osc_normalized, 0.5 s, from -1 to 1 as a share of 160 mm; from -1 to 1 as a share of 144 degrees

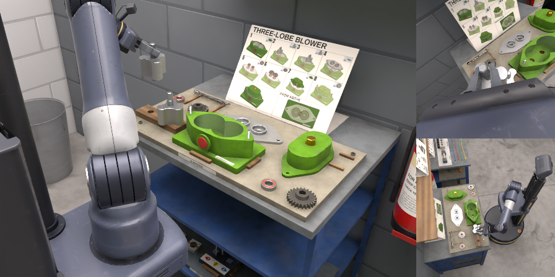R 461 398 262, 76 -29 -58, -36 -93 0, 19. Base. Camera -256 -579 685, 59 61 -53, 72 -70 0

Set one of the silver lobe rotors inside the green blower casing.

[0.064, -0.693, -0.093, -0.001, -0.002, 0.094, 1.00, 0.000, 0.000, 0.000]
